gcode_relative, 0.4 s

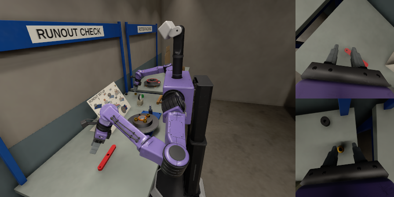R 506 -634 910, 32 -13 -94, -13 -99 9, 46. L 447 423 1037, 46 19 -87, 37 -93 0, 40. Base. Camera 77 903 1551, 16 -89 -43, -99 -16 -4

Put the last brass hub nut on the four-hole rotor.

T1 G91 G1 X-0.1 Y9.7 Z1.8 A4.5 B12.9 C10.4 S46.5
